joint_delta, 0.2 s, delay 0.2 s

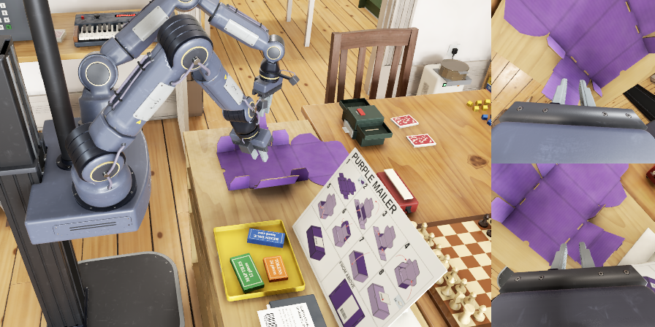R joints -19 43 -3 109 -46 14 9, 502 -39 895, 36 22 -91, 73 -67 12, 24. L joints 2 53 7 70 -26 66 -32, 572 194 901, -10 -3 -99, -73 -68 9, 23. Torso joints 535. Base. Camera 189 -1142 1764, 19 76 -62, 98 -21 3

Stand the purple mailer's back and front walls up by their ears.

R233589181604608202676503 L497560476413542534605503 B500500500
